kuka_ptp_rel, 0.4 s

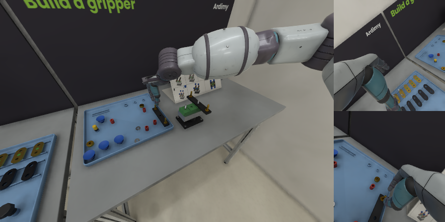R joints 140 45 -110 116 64 -59 67, 734 -85 79, 0 0 -100, 97 25 0, 11, tips 22 36 154, 23 80 155, 8 54 93. L joints 44 82 37 115 88 -104 21, 506 547 357, 0 0 -100, -100 0 0, 119, tips 21 14 152, 30 -130 154, 6 -130 154. Torso joints 364. Base. Head -15 42. Camera 238 -21 441, 72 -19 -67, -26 -97 0

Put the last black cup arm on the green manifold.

R: PTP_REL {A1 -0.16, A2 -0.06, A3 -0.31, A4 0.01, A5 -0.42, A6 0.26, A7 0.29}
R: GRIP(11.3)
